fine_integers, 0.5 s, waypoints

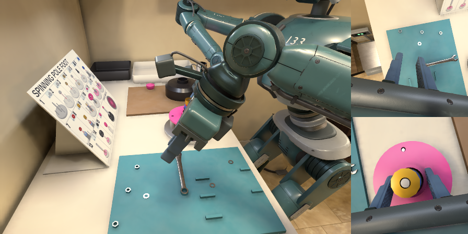R 360 -98 84, 51 -4 -86, -6 -100 1, 57. L 476 289 234, 45 -22 -86, -45 -89 0, 27. Base. Camera 517 580 477, -14 -85 -52, -99 16 0
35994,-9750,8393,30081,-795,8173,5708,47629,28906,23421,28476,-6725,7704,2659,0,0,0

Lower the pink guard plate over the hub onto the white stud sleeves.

36009,-9752,7294,30042,-1044,8145,4712,47612,28893,23434,28476,-6727,7707,2659,-3,-2,0
